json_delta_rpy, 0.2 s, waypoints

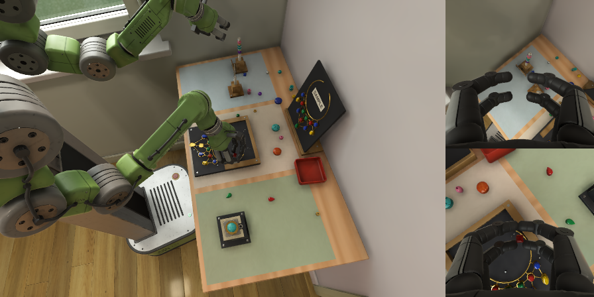R 440 -173 62, 32 -36 -88, -75 -67 0, 0, tips 18 -8 130, 18 5 130, -18 11 131, -18 -12 131. L 543 210 251, 47 33 -82, 57 -82 0, 22, tips 18 19 130, 18 -19 131, -18 -19 131, -18 19 131. Base. Camera 314 -494 804, 11 44 -89, 91 -40 -8

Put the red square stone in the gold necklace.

{"right": {"position": {"x": -35.3, "y": 44.9, "z": -1.6}, "rotation": {"roll": 0.4, "pitch": 0.3, "yaw": 5.5}, "thumb": {"thumb_x": 0.0, "thumb_y": 1.4, "thumb_z": -0.2}, "index": {"index_x": 0.0, "index_y": -2.2, "index_z": -1.5}, "middle": {"middle_x": 0.0, "middle_y": -4.2, "middle_z": -1.9}, "ring": {"ring_x": 0.0, "ring_y": 4.1, "ring_z": -1.9}}, "left": {"position": {"x": 0.1, "y": -0.2, "z": 0.0}, "thumb": {"thumb_x": 0.0, "thumb_y": 0.7, "thumb_z": -0.1}, "index": {"index_x": 0.0, "index_y": -0.1, "index_z": -0.1}, "middle": {"middle_x": 0.0, "middle_y": -0.3, "middle_z": 0.0}, "ring": {"ring_x": 0.0, "ring_y": -0.1, "ring_z": 0.1}}}
